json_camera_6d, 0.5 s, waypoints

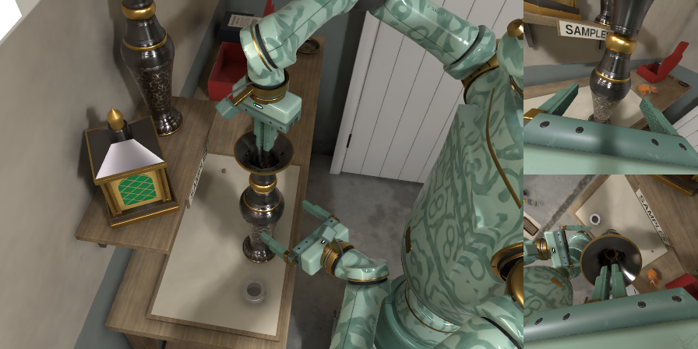R 6 -61 820, -2 62 78, -82 -46 35, 6. L 54 100 931, -66 -42 62, 74 -51 43, 110. Base. Camera 1816, 2 -62 -78
{"right": {"position": [0.006, -0.061, 0.820], "rotation": [-0.578, 0.631, -0.518, -0.816, -0.462, 0.347], "gripper": 0.006}, "left": {"position": [0.054, 0.100, 0.931], "rotation": [-0.139, -0.746, -0.651, 0.740, -0.515, 0.433], "gripper": 0.110}, "base": [0.000, 0.000, 0.000]}

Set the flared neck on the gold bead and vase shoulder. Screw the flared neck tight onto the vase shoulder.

{"right": {"position": [0.005, -0.054, 0.828], "rotation": [-0.045, 0.781, -0.622, -0.999, -0.047, 0.014], "gripper": 0.008}, "left": {"position": [0.018, 0.078, 0.961], "rotation": [-0.139, -0.746, -0.651, 0.740, -0.515, 0.432], "gripper": 0.110}, "base": [0.000, 0.000, 0.000]}
